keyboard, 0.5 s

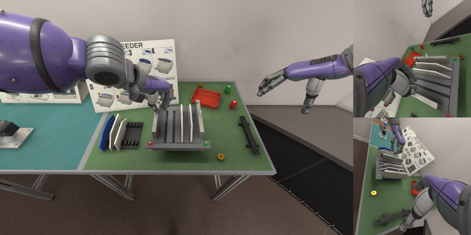R 303 265 287, 0 100 0, -76 0 65, 96, tips 15 -12 123, 21 106 124, 4 106 125, -13 107 122. L -53 322 313, -2 100 2, -69 0 -72, 11, tips 15 -34 124, 24 -60 125, 6 -60 126, -10 -40 65. Base. Head 0 50. Camera 502, 0 76 64, 100 0 0

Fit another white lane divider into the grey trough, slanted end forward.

L> a80 w5 q46 l1
